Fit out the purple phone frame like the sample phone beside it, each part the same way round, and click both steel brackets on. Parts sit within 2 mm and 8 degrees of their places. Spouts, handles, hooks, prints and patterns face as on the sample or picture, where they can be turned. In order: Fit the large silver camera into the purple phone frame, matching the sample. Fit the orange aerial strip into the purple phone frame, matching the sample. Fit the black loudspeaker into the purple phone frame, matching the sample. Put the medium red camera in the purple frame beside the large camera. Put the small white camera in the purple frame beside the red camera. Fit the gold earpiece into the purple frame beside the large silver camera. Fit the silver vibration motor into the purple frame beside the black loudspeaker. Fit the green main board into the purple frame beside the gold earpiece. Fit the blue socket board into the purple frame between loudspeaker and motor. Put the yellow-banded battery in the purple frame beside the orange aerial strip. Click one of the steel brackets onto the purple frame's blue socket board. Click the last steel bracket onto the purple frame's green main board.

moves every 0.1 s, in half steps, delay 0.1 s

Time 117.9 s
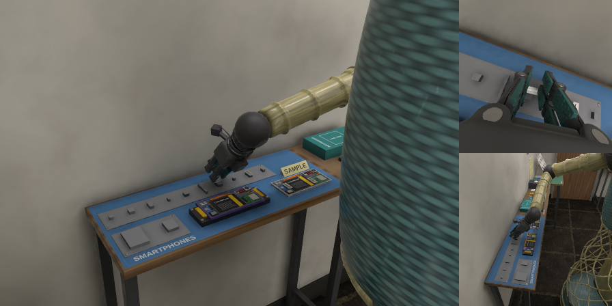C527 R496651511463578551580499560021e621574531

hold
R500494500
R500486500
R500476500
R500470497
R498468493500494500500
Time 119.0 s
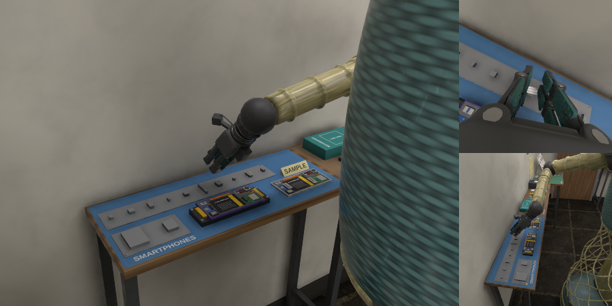C527 R495642507456578544570499572021e625568533

R496500465500462500500e524488500
R496500465499462502500
R495500466499462502500
R498500466500462500500
R498500466500462500500
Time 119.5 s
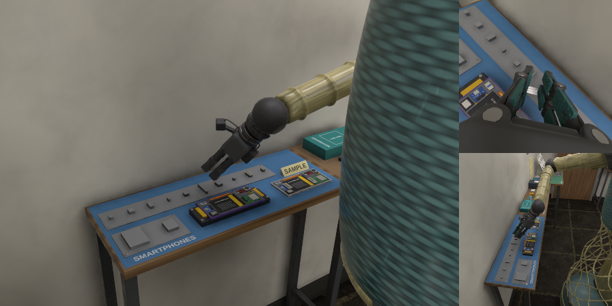C527 R494642497443578526541499591021e630564534

R498500466498462499500
R496500465498462499500
R496498465500462500500
R498500466500462500500e502484504
R498500466500462500500
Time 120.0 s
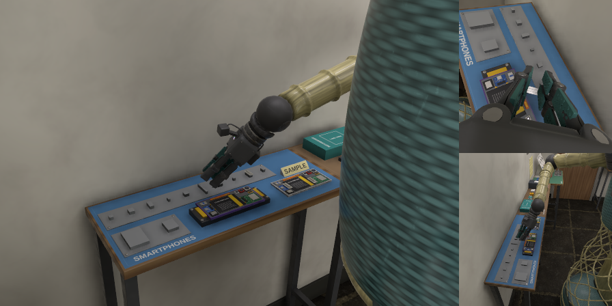C527 R494642488437578505506499600021e632558535

R498500466498462499500
R498498466498462499500
R498500466500464500500
R499502465500464500500
R499508465498464499500
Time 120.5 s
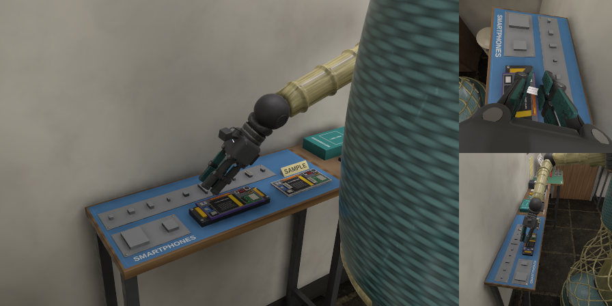C527 R493642479440578482471499596021e628552537

R498514469500466497500e461482508
R499516477501474498500e469490505
R499514486500484500500
R499512492500492500500
R498510496
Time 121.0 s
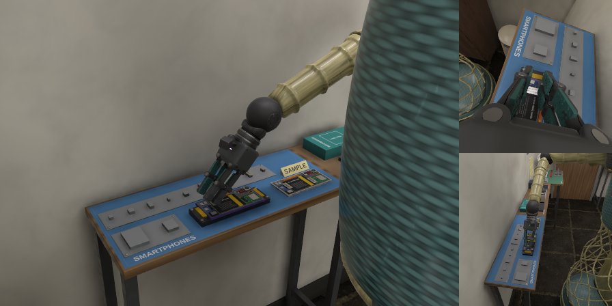C527 R493645472447578467447500585021e620547539

hold
R501502498
hold
R500500500
hold
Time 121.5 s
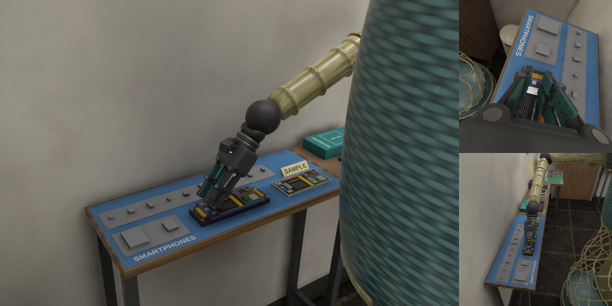C527 R493647471447578467446500584021e619547539

hold
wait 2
R498502499
R498504499
R500504500
R500504500
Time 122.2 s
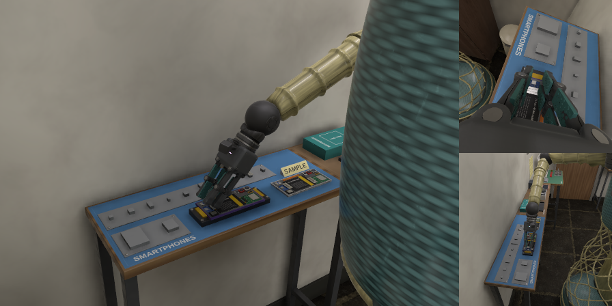C527 R493647471447578467446500584021e619548539

hold
hold
R498502499
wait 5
R500506500
R500510500
R500516500
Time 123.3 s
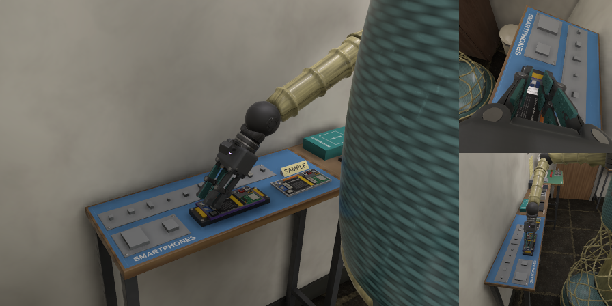C527 R493648471447578467446500584021e619548539

R500520500
R498524499
R498530499
R498534499
R497540500
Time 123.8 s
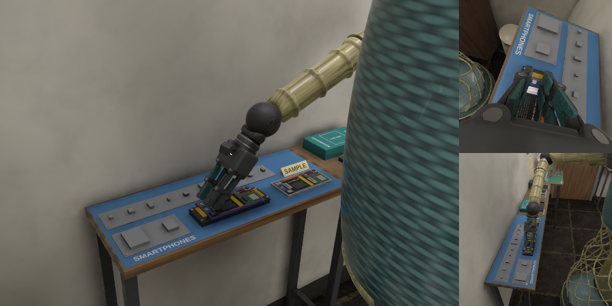C527 R493648471447578467446499584021e619548539

R498542499
hold
R498544499
R498542499
R498538499
R498530499
R498522499
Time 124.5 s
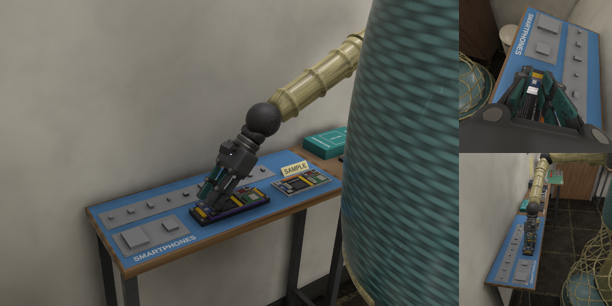C527 R493648471447578467446499584021e618548539

R498514499
R498508499
R498502499
R498500499
R498498499
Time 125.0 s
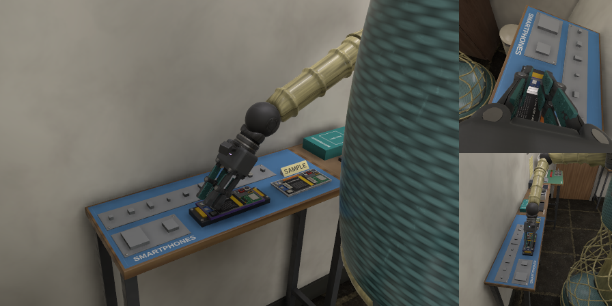C527 R493648471447578467446500584021e618547539

hold
hold
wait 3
R500498500500500500510
R500498500500500500505
hold
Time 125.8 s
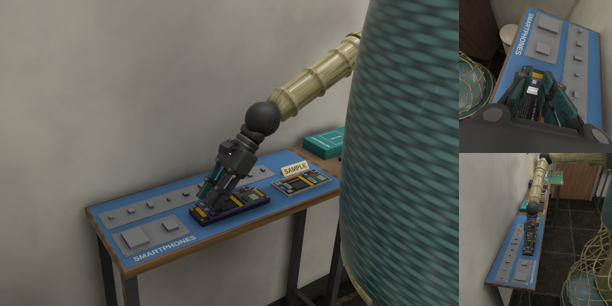C527 R493648471447578466446500584024e618547539

hold
R498498499
R498492499
R500484500e508498499
R503478500
R506476508500500500513
